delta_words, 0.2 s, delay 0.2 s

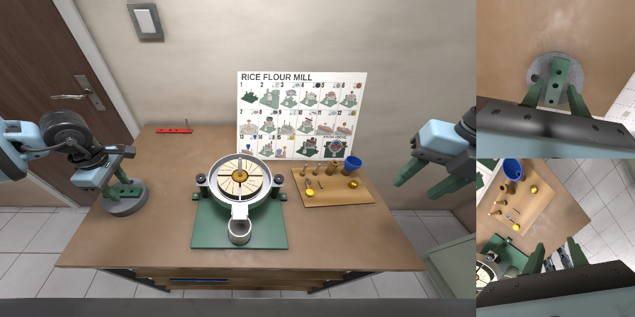R 344 275 185, 1 100 0, 85 -1 -53, 44. L -341 420 272, 0 100 0, -1 0 -100, 48. Base. Head 0 47. Camera 477, 0 73 68, 100 0 0

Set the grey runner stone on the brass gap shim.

R right 0 L down 14 tipaway 0 E500499
